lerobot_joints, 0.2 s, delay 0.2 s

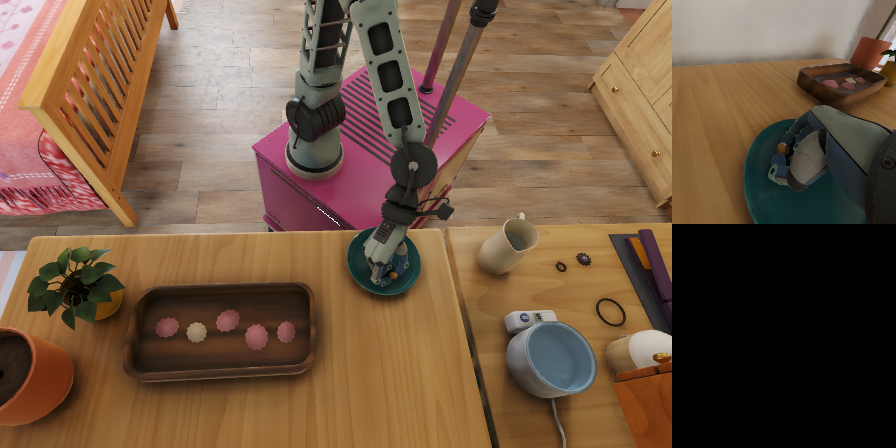R joints -85 4 -21 120 -58 33 130, 569 413 5, 9 50 -86, 98 -18 0, 7, tips 15 25 91, 15 52 92, 5 36 57, -8 35 51, -18 34 46. Camera 872 475 662, -42 -29 -86, -66 75 7
{"j1.pos": -85.0, "j2.pos": 3.7, "j3.pos": -20.7, "j4.pos": 119.8, "j5.pos": -58.2, "j6.pos": 32.7, "j7.pos": 129.5, "grip.pos": 8, "thumb_x.pos": 15.0, "thumb_y.pos": 24.8, "thumb_z.pos": 90.9, "index_x.pos": 14.9, "index_y.pos": 51.9, "index_z.pos": 91.5, "middle_x.pos": 5.1, "middle_y.pos": 36.5, "middle_z.pos": 56.9, "ring_x.pos": -8.0, "ring_y.pos": 34.7, "ring_z.pos": 51.1, "little_x.pos": -18.2, "little_y.pos": 33.9, "little_z.pos": 46.3}

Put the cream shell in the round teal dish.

{"j1.pos": -83.1, "j2.pos": 1.1, "j3.pos": -20.6, "j4.pos": 116.5, "j5.pos": -51.6, "j6.pos": 34.6, "j7.pos": 118.1, "grip.pos": 19, "thumb_x.pos": 14.1, "thumb_y.pos": 20.3, "thumb_z.pos": 90.9, "index_x.pos": 13.8, "index_y.pos": 58.1, "index_z.pos": 91.4, "middle_x.pos": 5.1, "middle_y.pos": 36.5, "middle_z.pos": 60.4, "ring_x.pos": -8.0, "ring_y.pos": 34.2, "ring_z.pos": 53.1, "little_x.pos": -18.2, "little_y.pos": 33.9, "little_z.pos": 47.3}
